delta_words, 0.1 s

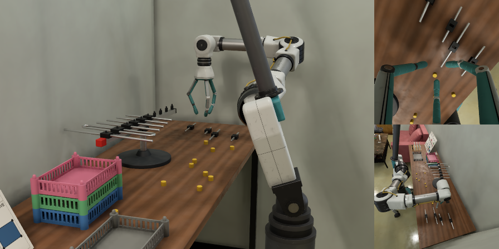R 71 475 2108, 0 100 -1, 95 0 -31, 49, tips 0 -31 199, 27 15 199, -26 15 199. Base. Camera 597, 0 24 97, 100 0 0

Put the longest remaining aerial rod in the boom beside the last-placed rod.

R right 39 down 43 away 45 tipaway 1 close 1t500500500i500500500m500500500 B500500500
